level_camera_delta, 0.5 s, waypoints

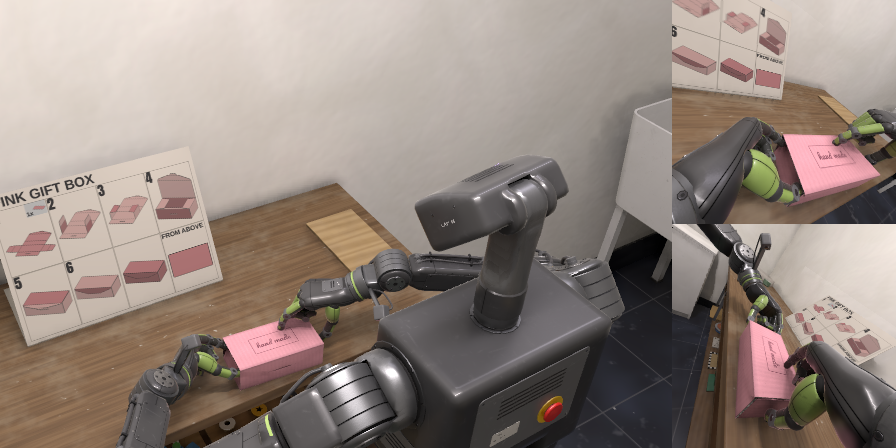R -11 1112 1132, -36 93 -3, -93 -36 -2, 45, tips 15 6 124, 15 88 125, 6 44 74, -10 40 66, -21 39 60. L -147 1123 1063, 74 54 40, 47 0 -88, 39, tips 15 -9 125, 15 -82 126, 6 -44 74, -10 -40 66, -21 -39 60. Base. Camera 1166, 3 60 80, 100 -5 0

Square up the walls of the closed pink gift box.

R500501500500500500499t501501500i500499500m500500500r500500499l500500499 L500500500500500500532t501520496i499475495m500500500r500500499l500500499 B500500500
